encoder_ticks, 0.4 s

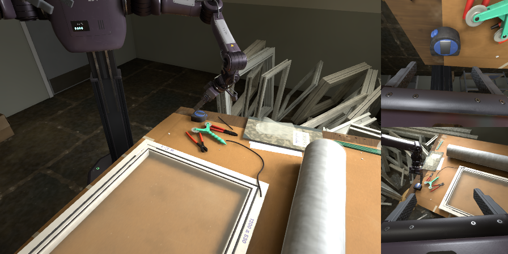R joints 96 61 -53 126 -63 25 -75, 410 -39 553, 26 78 -57, 95 -30 2, 110. L joints 62 78 -94 78 -83 29 -51, 279 437 92, -38 -47 -80, 72 -69 6, 106. Torso joints 797. Camera 1202 106 649, -78 23 -58, 29 96 0
3145,2737,1449,3485,1334,2334,1193,110,2756,2931,981,2936,1099,2373,1468,106,797

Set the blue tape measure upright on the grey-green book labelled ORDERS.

3145,2737,1450,3486,1334,2335,1194,110,2910,2841,713,2830,1099,2534,1468,106,797
